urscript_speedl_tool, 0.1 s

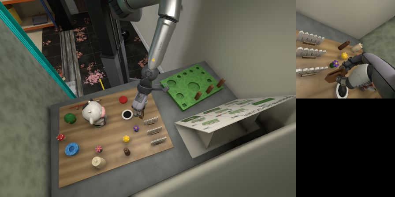R -28 589 298, 0 100 -1, -51 -1 -86, 15, tips 12 25 105, 20 52 106, 6 54 105, -8 35 48. Base. Camera 702, 1 84 54, 100 -1 0

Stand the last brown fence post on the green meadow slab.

speedl(in_tool([0.060, -0.068, -0.126, 0.04, 0.02, -0.46]), a=5)
rq_move(252)
set_thumb([0.007, 0.012, -0.003])
set_index([0.000, 0.000, 0.000])
set_middle([0.000, 0.000, 0.000])
set_ring([0.000, 0.000, 0.000])
set_base([0.000, 0.000, 0.00])
